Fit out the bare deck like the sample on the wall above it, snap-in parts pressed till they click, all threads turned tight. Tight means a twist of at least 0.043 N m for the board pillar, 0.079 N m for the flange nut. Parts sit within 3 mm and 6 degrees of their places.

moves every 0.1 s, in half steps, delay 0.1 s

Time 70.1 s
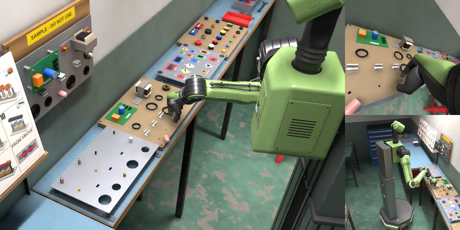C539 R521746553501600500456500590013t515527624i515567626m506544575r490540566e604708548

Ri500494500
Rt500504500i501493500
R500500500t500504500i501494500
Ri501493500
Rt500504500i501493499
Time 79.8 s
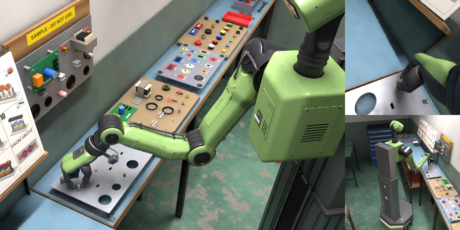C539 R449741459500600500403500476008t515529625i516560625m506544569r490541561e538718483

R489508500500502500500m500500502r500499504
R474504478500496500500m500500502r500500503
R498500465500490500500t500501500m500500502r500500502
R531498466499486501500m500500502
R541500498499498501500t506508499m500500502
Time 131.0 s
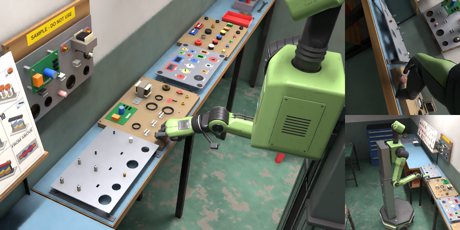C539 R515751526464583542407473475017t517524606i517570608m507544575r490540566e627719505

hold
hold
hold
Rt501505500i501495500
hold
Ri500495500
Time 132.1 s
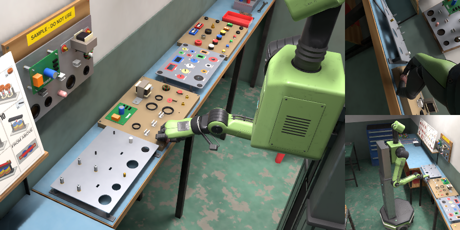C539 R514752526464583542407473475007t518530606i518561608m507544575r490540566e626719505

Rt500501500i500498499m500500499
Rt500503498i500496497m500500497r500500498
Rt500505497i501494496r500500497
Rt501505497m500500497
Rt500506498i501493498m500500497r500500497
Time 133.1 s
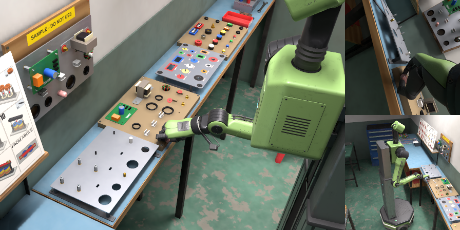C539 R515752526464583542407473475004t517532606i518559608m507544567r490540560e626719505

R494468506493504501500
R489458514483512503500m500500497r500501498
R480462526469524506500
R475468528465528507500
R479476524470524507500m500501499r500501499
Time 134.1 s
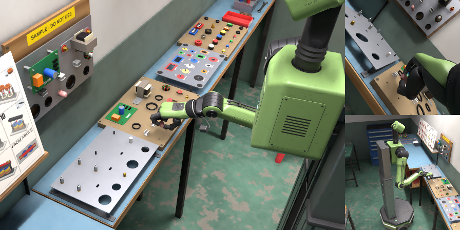C539 R509741532466591525407464506004t518532606i518559608m507545563r490542556e620720519

B500500504
B500500515
B500500531
R499502499 B500500546
B500500558
R499500499 B500500566
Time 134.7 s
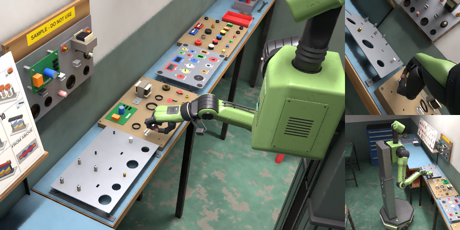C539 R503741524464591522407464498004t518532606i518559608m507545563r490542556e615720520

R500498497 B500500569
B500500568
B500500563
R500500500 B500500554
B500500541
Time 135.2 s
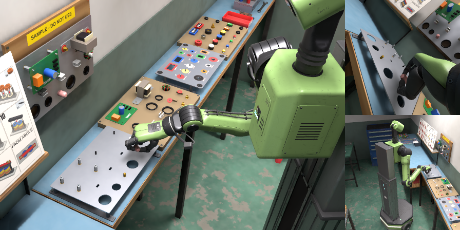C539 R488741496460591512410464474004t518532606i518559608m507545563r490542556e597720521

B500500527
R501500501
R501500504
hold
R500500500
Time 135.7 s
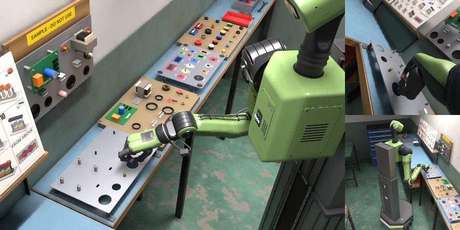C539 R485741487459591509413464466004t518532606i518559608m507545563r490542556e591719521

hold
hold
hold
R493500504490508499500
R486498509479516496500
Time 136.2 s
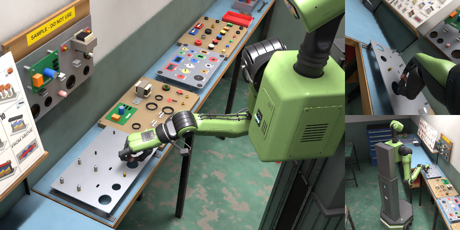C539 R485741487459591509413464467004t518532606i518559608m507545563r490542556e592720521

R480498511467526493500
R476500516459532490500
R473500519455538489500
R473500519453540490500
R472500517452542492500
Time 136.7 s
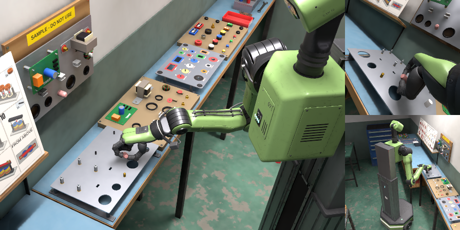C539 R480741490465593489406465502004t518532606i518559608m507545563r490542556e586718526

R473500519452542492500
R473500519449544492500
R473500519449546492500
R470504519452544495500
R466504520456540496500
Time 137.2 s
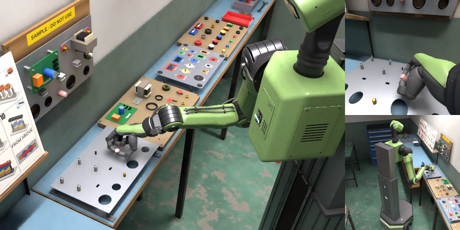C539 R473742494462584461415485551004t518532606i518559608m507545563r490542556e580717530

R461508523473528499500
R461510520489516500500
R475506511
R490500504
hold
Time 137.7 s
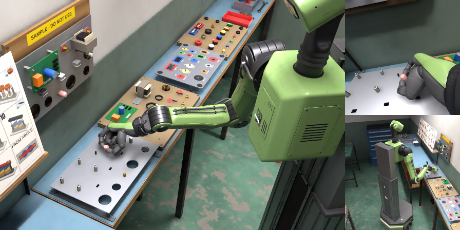C539 R464743498453574452429500571004t518532606i518559608m507545563r490542556e574718529

hold
hold
hold
hold
R500504500i501494498r500501500
R500508500t501503498i501495498
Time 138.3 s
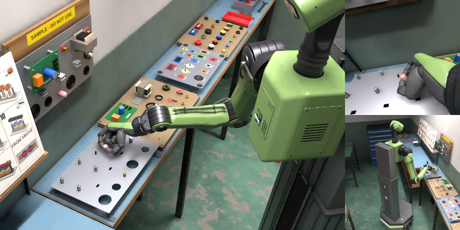C539 R463743498453574453429500570004t518532606i518559608m507545563r490542556e573718529

R500510500
R500510500i501495498
R501508499500500500500t500502498m500500501r500499501
R503506500i501496498
Rm500500502
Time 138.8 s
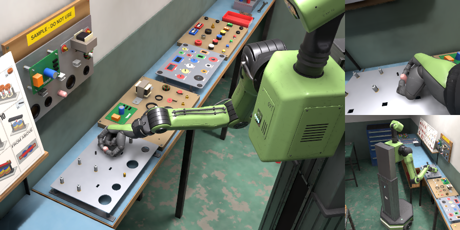C539 R464746498453574452429500570005t518532606i518560609m507545563r490543556e574718529

R503502503t499502499r500500501
R504504504
Rt499501499r500500501
R501502504m500499501
R500502503
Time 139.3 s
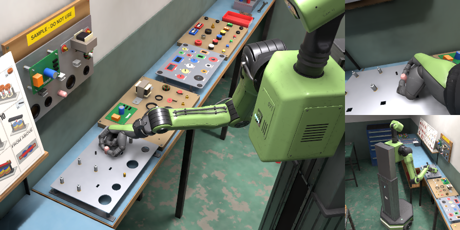C539 R464746499453574452429500570005t518533606i519560609m507545565r490543558e575718529

hold
hold
Rt500501500i500498499
Rt500500501i500499500
Rt500498500i500501500
Rt500497501i500503500
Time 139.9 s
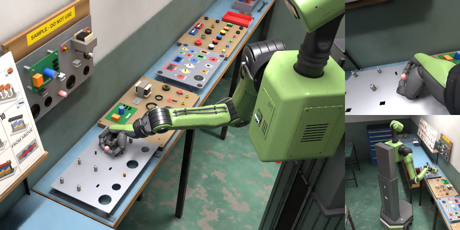C539 R464746499453574452429500570005t518532606i518560609m507544566r490542558e575718530

Rt500496500i500504500
Rt499492501i499509499m500500502r500499502
Rt498488501i498512499m500500505
Rt498491501m500500506r500497505
Rt499496499m500500506r500497506
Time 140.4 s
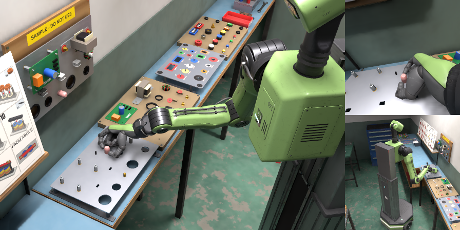C539 R464746499453574452429500570018t518523607i518569608m507544568r490542559e575718530

Rr500498506
Rt500500499r500500506
Rr500501505
Rr500502504
Rr500501503
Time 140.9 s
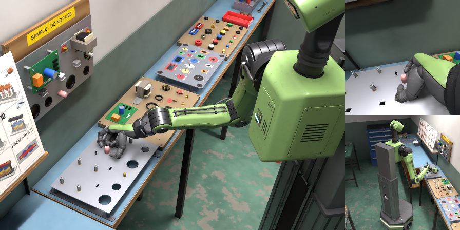C539 R464746499453574452429500570025t517519606i516575608m507544574r490539568e575718530

hold
Rr500501501
Rr499502499
hold
R501488499500502500500m500500501r500500498
R504464501501504499500r500499498
R514456523508510491500r500499497
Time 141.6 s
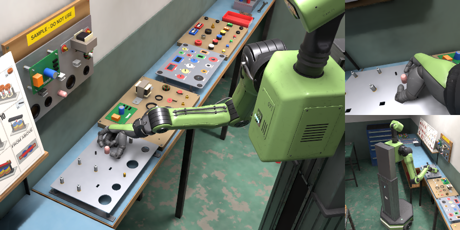C539 R464745499453575453429500571025t517519606i516575608m507544574r489542569e575717530

R531470556523516477500r500499498
R544484583531524466500
R550494594531532460500
R547498592528538457500
R543498585524544456500
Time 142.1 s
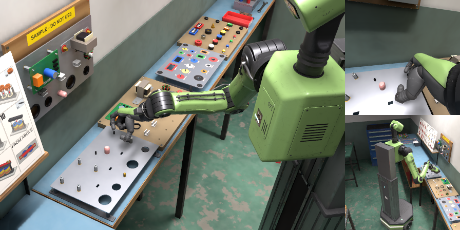C539 R474739516466591477443500582025t517519606i516575608m507544574r490540566e570711540

R540502579518548459500
R537512576513552462500
R531522568510546470500
R524528552507532482500
R516524532504518490500
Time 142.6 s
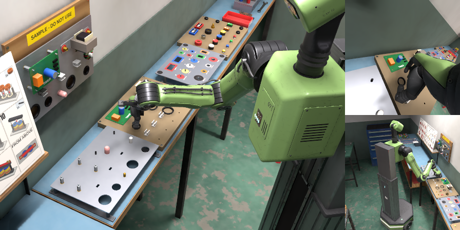C539 R486742538495600499484500599025t517519606i516575608m507544574r490540566e560709541

R509510514
R503502503501502499500
hold
hold
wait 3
R499512496500488500500
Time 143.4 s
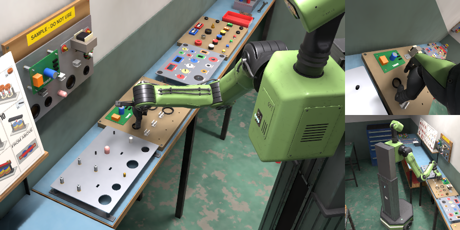C539 R488745542500600501492499600025t517519606i516575608m507544574r490540566e559709541

R497526494497478500500
R497528494497476500500
R499526496499478501500
R500520497500482500500
R501516499500486500500
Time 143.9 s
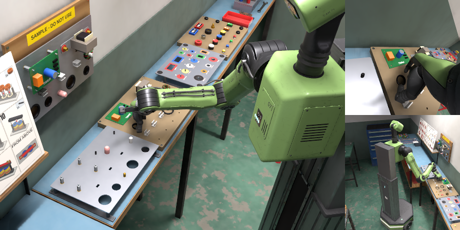C539 R487751541500600500475500597025t517519606i516575608m507544574r490540566e564709542

R500508500500492500500
R500502500
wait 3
Rt500504500i500496500
Rt500505500i500495500
hold
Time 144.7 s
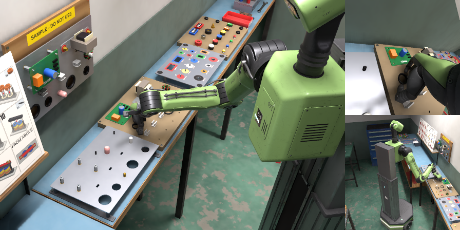C539 R488753541500600500469500595024t517519607i516574607m507544574r490540566e566709543

Ri500495500
Ri500495500
Rt501502500i501495500
Rt500499500i500500501
Rt500500499i500500499m500500498r500500498
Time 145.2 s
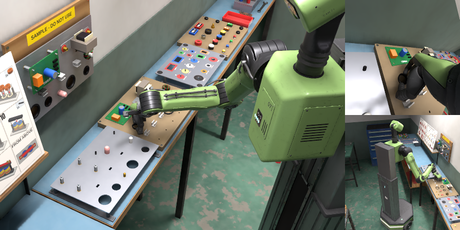C539 R488753541500600500469500595016t517524607i517567608m507544574r490540566e566709543

Rm500500497r500500497
Rt500503499i500497499
Rm500500497r500500497
Rt500502500r500501498
Rm500500498
hold
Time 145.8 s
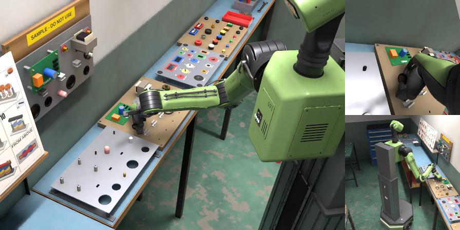C539 R488753541500600500469500595015t517525606i517566607m507544570r490541562e566709542

R500490500501498501500
R501478499503494503500i500499500
R501474499504494504500
R500472497504494504500m500500501
R500470494504490504500t500499500
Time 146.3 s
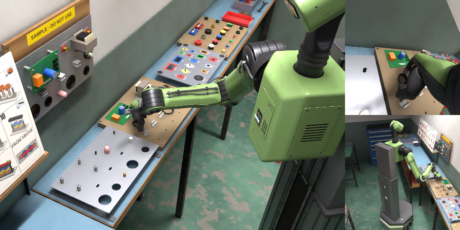C539 R488748541498600502465497594015t517525606i517566608m507544569r490541562e566708544

R500470483504484501500r500500501
R494472449499468496500
R487476414494454489500t500501500i500498500
R482476390493442487500
R482474378493436487500
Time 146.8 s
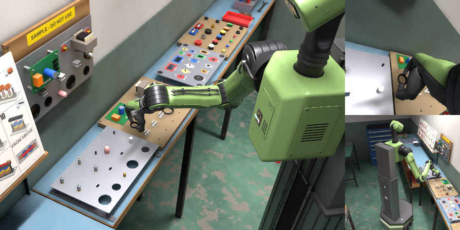C539 R486741527501600501440500580015t517524607i517566608m507544570r490541563e565709542

R484476377493432490500t500501499
R484480380494432494500t500502499i500498499
R487486386499432499500
R488492390501430501500
R488498393504432504500t500501500
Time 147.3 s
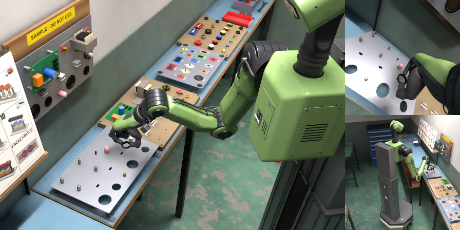C539 R481735495507600500404507528014t517526606i517565608m507544570r490541563e560721518

R490504394504434507500
R490518397500444508500
R490532402496456507500
R493540428494476503500
R497540455492492500500
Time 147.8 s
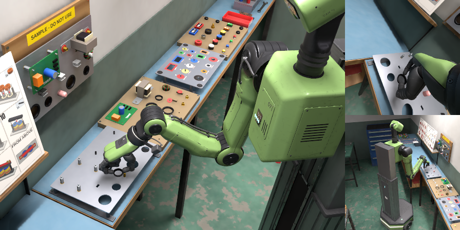C539 R478740469500600503403501477014t517526607i517565608m507544570r490541563e562726492

R500526477
hold
hold
hold
hold
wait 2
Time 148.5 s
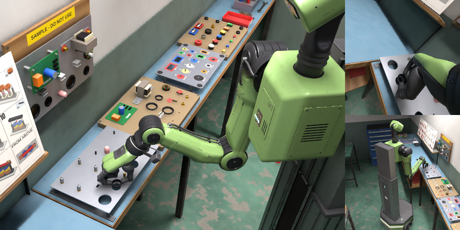C539 R477744464500600500403500476014t517526607i517565608m507544570r490541563e565726487

R499506499504494499500
R497512497507488499500
R497516497507490499500
R499516501504494499500
R500510503
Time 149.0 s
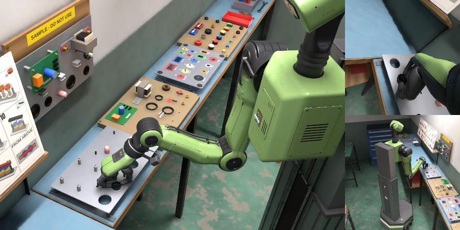C539 R477747464501600504405502470014t517526607i517566608m507544570r490541563e564726486

hold
R499502501500500500500
R497500500
R497500497
R497500497500498500500
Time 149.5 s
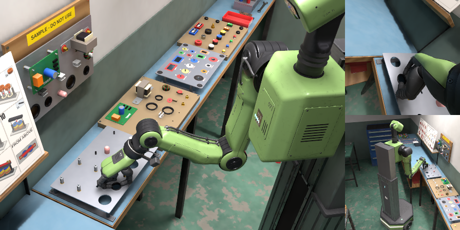C539 R477748465501600505405503469014t517525607i517565608m507544570r490541563e564726487

R500500497
hold
R501500499
R503500500
R501500501
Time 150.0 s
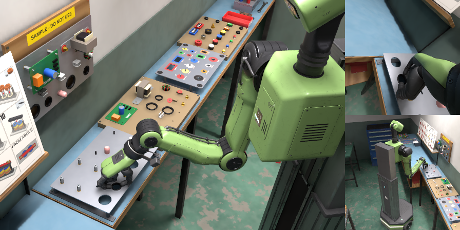C539 R477748464501600505405503468014t517525607i517565608m507544570r490541563e565726486

R499500501
hold
hold
Ri500499499
Rt500500499i500499500
Rt500499500i500501500
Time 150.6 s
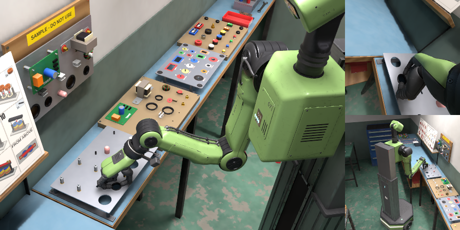C539 R477748464501600505405503468014t517526607i517565608m507544570r490541563e564726487

Rt500498500i500502500
Rt499496500i499504500
Rt499495500i499505500
Rt499497500i499505500m500500502r500500502
Rt500499500m500500503r500499502
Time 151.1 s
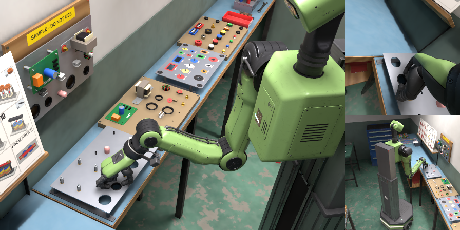C539 R477748464501600505405503468021t516521607i517570608m507544570r490541563e564726487

Rr500499502
Rm500500502r500499502
R500500500499502501500
R503494500493508501500
R504490501490514501500
R503494503493510501500
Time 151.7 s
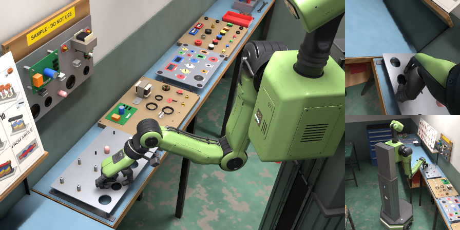C539 R477747464501600503404501471022t516521607i517572608m507544574r490540566e565726487

R501498501
hold
hold
Rt501505500i501496500
Rt501510500i501492500
Rt501507498i501493498m500500499r500501499
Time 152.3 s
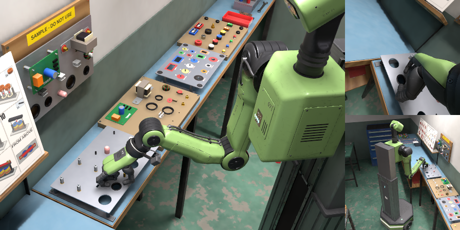C539 R477746464500600500403500475021t516521607i517572608m507544574r490540566e566726487

Rt500500499i500497500m499500500r500501500
Rt500504500i500496500
Rt500505498i501491497m500500499r500500499
Rt500500501i500497500m500500501r500499500
Rt500502500
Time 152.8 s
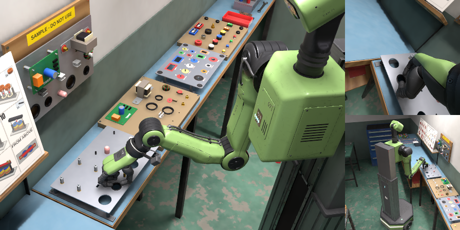C539 R477746464500600500403500475008t517530606i518562607m506543573r490541566e566726487

Rt501507498i501494498m500500499r500500499
Rt500502500i500501501m500500501r500500501
Rt501504498i501496498m500500499r500500499
Rt500497502i499504502m500500501r500500501
Rt500498501
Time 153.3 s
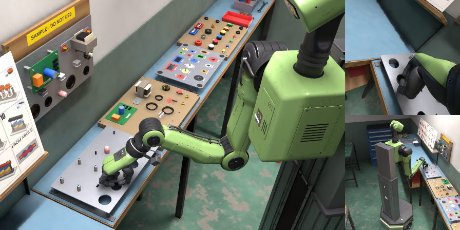C539 R477746464500600500403500475002t518534605i519559607m506543574r490540566e566726487

hold
R500502500
R500508500
R500516500
R500516500
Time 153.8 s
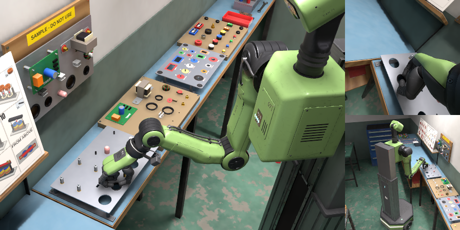C539 R477747464500600500403500475005t518532606i518561608m506543574r490540566e566726487

R501516501i500501501
R501520501
R501526501i500501502
R501528501t500499502i499502502
R501530501i499502503
